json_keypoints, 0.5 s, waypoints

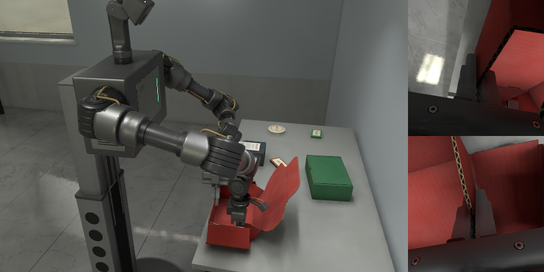R 474 -120 48, 1 -2 -100, -1 -100 2, 2. L 360 22 48, 2 -50 -87, 100 3 1, 3. Base. Camera 566 -1096 935, -19 87 -46, 98 21 -2
{"right": {"points": [472.5, -118.1, 168.0, 473.8, -108.7, 47.8, 473.6, -131.1, 48.2]}, "left": {"points": [356.9, 81.5, 152.4, 370.8, 21.9, 48.6, 348.2, 21.3, 48.4]}, "base": [0.0, 0.0, 0.000]}

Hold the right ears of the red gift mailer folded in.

{"right": {"points": [404.2, -100.8, 129.9, 459.7, -100.7, 23.0, 456.3, -120.5, 23.1]}, "left": {"points": [357.6, 81.1, 151.4, 369.3, 21.3, 47.6, 349.3, 20.8, 47.6]}, "base": [0.1, 0.0, 0.000]}
